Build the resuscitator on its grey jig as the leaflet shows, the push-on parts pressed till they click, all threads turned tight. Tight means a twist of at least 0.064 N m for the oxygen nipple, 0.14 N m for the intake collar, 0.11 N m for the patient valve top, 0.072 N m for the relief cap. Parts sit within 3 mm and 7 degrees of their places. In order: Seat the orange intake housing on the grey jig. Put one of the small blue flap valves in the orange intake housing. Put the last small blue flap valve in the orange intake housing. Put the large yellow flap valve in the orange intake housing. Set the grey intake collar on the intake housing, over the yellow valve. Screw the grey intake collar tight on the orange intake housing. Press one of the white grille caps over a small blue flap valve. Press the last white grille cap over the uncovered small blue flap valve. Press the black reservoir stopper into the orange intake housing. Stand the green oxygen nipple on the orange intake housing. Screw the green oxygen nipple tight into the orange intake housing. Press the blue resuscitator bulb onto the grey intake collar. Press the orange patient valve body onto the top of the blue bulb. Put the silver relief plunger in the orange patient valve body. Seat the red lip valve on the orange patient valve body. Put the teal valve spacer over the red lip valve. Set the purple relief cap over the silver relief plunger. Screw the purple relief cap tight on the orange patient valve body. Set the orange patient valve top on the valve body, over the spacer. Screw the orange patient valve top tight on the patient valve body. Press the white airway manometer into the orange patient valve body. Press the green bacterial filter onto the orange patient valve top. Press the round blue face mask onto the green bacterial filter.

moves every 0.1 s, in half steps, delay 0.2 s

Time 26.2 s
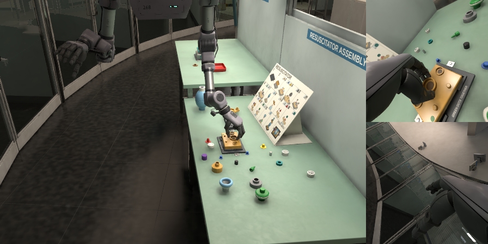C527 R394592547473566429516431430096t515488623i526605624m505606625r484606622l460602603e397610672 L563715629501600499409501542033t513479624i522432625m505432624r488457555l472460551e531607694

L498486501
L500488500
L500492500
hold
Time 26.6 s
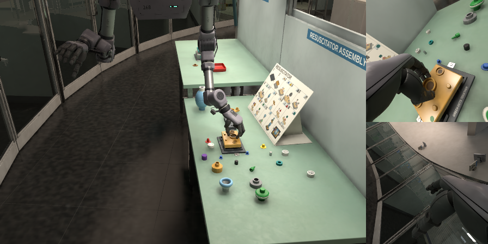C527 R394592547473566429516431430096t515488623i526605624m505606625r484606622l460602603e397610672 L563712629500600499409501542032t512480624i522433625m505432624r488457555l472460551e530607695

L500500500
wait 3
Lt506467491i499517495m500516494
hold
hold
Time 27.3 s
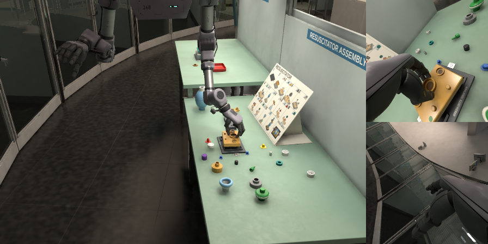C527 R394592547473566429516431430096t515488623i526605624m505606625r484606622l460602603e397610672 L563712629500600499410501543032t511480624i522433625m505432624r488457555l472460551e530606696

hold
L502506499500488500500
L501510497498478501500
L500506496498486501500
